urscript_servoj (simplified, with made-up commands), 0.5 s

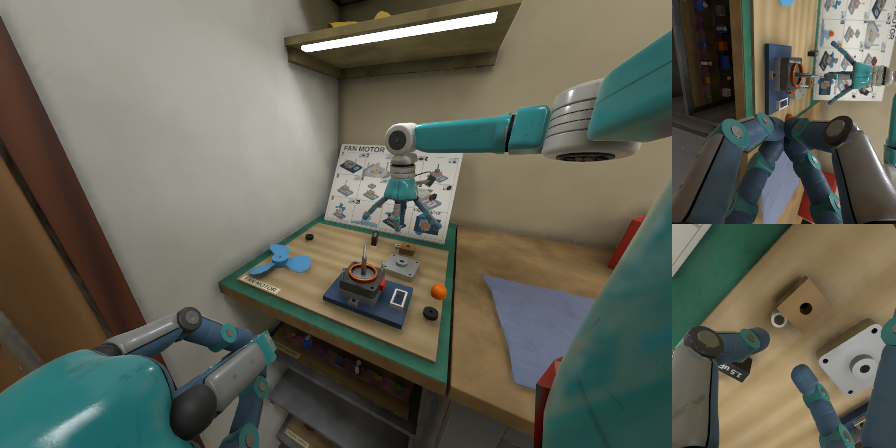R joints 26 69 -28 80 72 -89 -103, 417 -560 983, -6 -3 -100, -35 94 -1, 26, tips 0 -23 122, 93 0 111, 0 17 122, -95 0 109. L joints 20 13 -66 134 0 -69 -114, 265 -92 1077, 46 -76 -46, 74 4 67, 3, tips 0 8 122, 7 0 122, 0 -8 123, -7 0 122. Torso joints 600. Base. Head -44 24. Camera 142 -64 1229, 66 -63 -41, -69 -72 0
right: servoj([0.4542, 1.2123, -0.4822, 1.3912, 1.2582, -1.5510, -1.8042])
right: rq_move(202)
right: set_thumb([0.000, -0.023, 0.122])
right: set_index([0.093, 0.000, 0.111])
right: set_middle([0.000, 0.017, 0.122])
right: set_ring([-0.095, 0.000, 0.109])
left: servoj([0.3411, 0.2195, -1.1491, 2.3302, 0.0052, -1.2022, -1.9896])
left: rq_move(250)
left: set_thumb([0.000, 0.008, 0.122])
left: set_index([0.007, 0.000, 0.122])
left: set_middle([0.000, -0.008, 0.123])
left: set_ring([-0.007, 0.000, 0.122])
set_torso([0.600])
set_base([0.000, 0.000, 0.0000])
set_head([-0.7642, 0.4216])

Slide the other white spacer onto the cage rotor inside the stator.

right: servoj([0.4500, 1.1683, -0.5036, 1.3173, 1.2270, -1.5033, -1.8239])
right: rq_move(197)
right: set_thumb([0.000, -0.021, 0.123])
right: set_index([0.096, 0.000, 0.109])
right: set_middle([0.000, 0.021, 0.123])
right: set_ring([-0.097, 0.000, 0.108])
left: rq_move(255)
left: set_thumb([0.000, 0.006, 0.121])
left: set_index([0.004, 0.000, 0.120])
left: set_middle([0.000, -0.003, 0.120])
left: set_ring([-0.004, 0.000, 0.120])
set_base([0.000, 0.000, -0.0004])
set_head([-0.7627, 0.4207])
